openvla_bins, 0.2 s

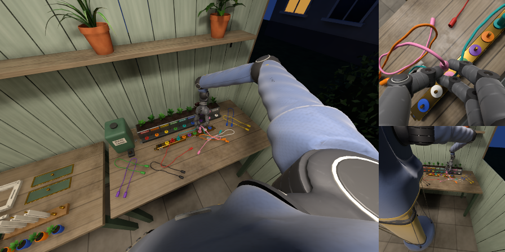R 98 6 1049, -6 95 29, -89 -19 42, 0, tips 0 -8 174, 15 19 180, -15 0 172. Base. Camera 1735, 0 -66 -75

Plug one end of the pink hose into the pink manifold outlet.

126 123 143 126 127 127 0 128 128 128 128 128 128 128 128 128 128 128 128
